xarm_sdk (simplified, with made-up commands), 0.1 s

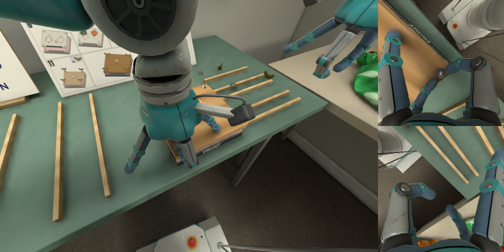R 291 -343 928, 0 0 -100, 14 -99 0, 28, tips 0 -21 111, 92 0 112, 0 21 111, -90 0 114. L 292 -58 843, 1 -5 -100, -99 -14 0, 25, tips 0 20 111, 81 0 119, 0 -19 111, -87 0 116. Base. Head -20 50. Camera 148 -26 1075, 60 -22 -77, -34 -94 0
right.set_servo_cartesian([291.4, -342.7, 928.5, 179.9, 0.0, 7.8])
right.set_gripper_position(188)
right.move_thumb(0.0, -20.7, 111.2)
right.move_index(92.1, 0.0, 112.1)
right.move_middle(0.0, 20.7, 111.2)
right.move_ring(-90.4, 0.0, 113.5)
left.set_servo_cartesian([291.8, -58.4, 843.1, 179.9, -3.2, -81.8])
left.set_gripper_position(169)
left.move_thumb(0.0, 19.7, 110.8)
left.move_index(81.3, 0.0, 119.1)
left.move_middle(0.0, -18.8, 110.8)
left.move_ring(-87.3, 0.0, 116.0)
base.move(0.0, 0.0, 0.0)
head.move(-20.0, 50.0)

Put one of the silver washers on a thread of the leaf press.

right.set_servo_cartesian([300.9, -338.6, 927.3, 179.9, 0.0, 9.8])
right.set_gripper_position(186)
right.move_thumb(0.0, -20.3, 110.3)
right.move_index(96.1, 0.0, 108.2)
right.move_middle(0.0, 20.4, 111.5)
right.move_ring(-93.8, 0.0, 109.8)
left.set_servo_cartesian([292.0, -59.4, 851.9, 179.9, -3.0, -81.8])
left.set_gripper_position(166)
left.move_index(79.8, 0.0, 119.9)
left.move_middle(0.0, -18.5, 110.7)
left.move_ring(-87.0, 0.0, 116.2)
base.move(-0.1, 0.0, 0.0)
